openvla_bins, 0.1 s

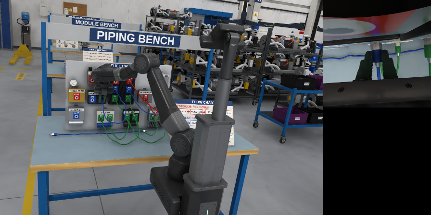R -380 -46 1790, -22 76 62, 94 0 34, 15. Base. Camera 753, 11 -95 -30

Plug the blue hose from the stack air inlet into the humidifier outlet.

128 128 128 128 128 128 1 128 128 128
